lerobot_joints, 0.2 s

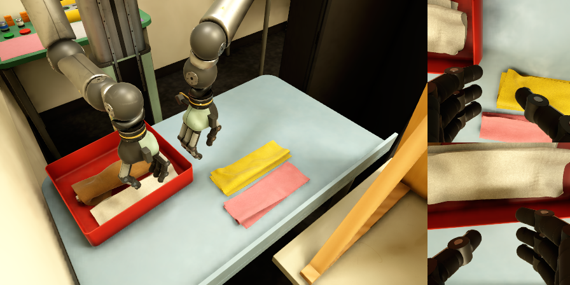R joints 4 -1 -1 98 -10 -99 -81, 499 -208 123, 5 -1 -100, -5 100 -1, 37, tips 0 -28 145, 23 27 147, 0 27 147, -23 27 146. L joints 70 5 -101 72 -70 -15 69, 493 -30 126, 0 -4 -100, -5 100 -4, 35, tips 0 27 145, 23 -26 147, 0 -26 147, -23 -26 147. Torso joints 919. Base. Camera 984 -343 714, -58 41 -70, 60 80 -2
{"right_j1.pos": 4.3, "right_j2.pos": -1.2, "right_j3.pos": -1.3, "right_j4.pos": 98.2, "right_j5.pos": -10.5, "right_j6.pos": -99.5, "right_j7.pos": -81.2, "right_grip.pos": 29, "right_thumb_x.pos": 0.0, "right_thumb_y.pos": -28.1, "right_thumb_z.pos": 144.9, "right_index_x.pos": 23.0, "right_index_y.pos": 26.6, "right_index_z.pos": 146.7, "right_middle_x.pos": 0.0, "right_middle_y.pos": 26.6, "right_middle_z.pos": 146.7, "right_ring_x.pos": -23.0, "right_ring_y.pos": 26.6, "right_ring_z.pos": 146.4, "left_j1.pos": 69.7, "left_j2.pos": 4.7, "left_j3.pos": -100.7, "left_j4.pos": 72.1, "left_j5.pos": -69.6, "left_j6.pos": -15.0, "left_j7.pos": 69.2, "left_grip.pos": 28, "left_thumb_x.pos": 0.0, "left_thumb_y.pos": 27.1, "left_thumb_z.pos": 144.9, "left_index_x.pos": 23.0, "left_index_y.pos": -25.7, "left_index_z.pos": 146.9, "left_middle_x.pos": 0.0, "left_middle_y.pos": -25.9, "left_middle_z.pos": 147.1, "left_ring_x.pos": -23.0, "left_ring_y.pos": -26.0, "left_ring_z.pos": 147.1, "t1.pos": 918.8, "forward.pos": 0.0, "left.pos": 0.0, "turn_left.pos": 0.0}

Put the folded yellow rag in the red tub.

{"right_j1.pos": 7.1, "right_j2.pos": -1.5, "right_j3.pos": -7.0, "right_j4.pos": 95.0, "right_j5.pos": -9.1, "right_j6.pos": -99.2, "right_j7.pos": -76.4, "right_grip.pos": 31, "right_thumb_x.pos": 0.0, "right_thumb_y.pos": -30.1, "right_thumb_z.pos": 144.9, "right_index_x.pos": 23.0, "right_index_y.pos": 26.8, "right_index_z.pos": 146.7, "right_middle_x.pos": 0.0, "right_middle_y.pos": 27.9, "right_middle_z.pos": 146.6, "right_ring_x.pos": -23.0, "right_ring_y.pos": 27.8, "right_ring_z.pos": 146.4, "left_j1.pos": 71.1, "left_j2.pos": 10.2, "left_j3.pos": -101.8, "left_j4.pos": 75.1, "left_j5.pos": -68.3, "left_j6.pos": -13.5, "left_j7.pos": 66.3, "left_grip.pos": 30, "left_thumb_x.pos": 0.0, "left_thumb_y.pos": 28.7, "left_thumb_z.pos": 144.9, "left_index_x.pos": 23.0, "left_index_y.pos": -27.1, "left_index_z.pos": 146.9, "left_middle_x.pos": 0.0, "left_middle_y.pos": -27.4, "left_middle_z.pos": 147.1, "left_ring_x.pos": -23.0, "left_ring_y.pos": -26.5, "left_ring_z.pos": 147.0, "t1.pos": 918.8, "forward.pos": 0.0, "left.pos": 0.0, "turn_left.pos": 0.0}
